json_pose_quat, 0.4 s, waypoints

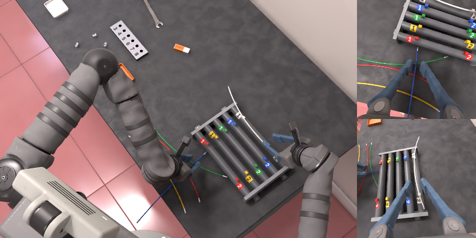R 623 -210 98, 21 64 -74, 95 -31 0, 24. L 431 -21 43, 51 -9 -86, -19 -98 0, 21. Camera 39 -349 1539, 30 28 -91, 58 -81 -6
{"right": {"position": [0.623, -0.210, 0.098], "rotation": [0.211, -0.755, -0.548, -0.291], "gripper": 0.024}, "left": {"position": [0.431, -0.021, 0.043], "rotation": [0.024, 0.960, -0.091, 0.265], "gripper": 0.021}}

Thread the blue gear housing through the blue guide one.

{"right": {"rotation": [0.210, -0.756, -0.548, -0.291]}, "left": {"position": [0.435, -0.021, 0.026], "gripper": 0.013}}
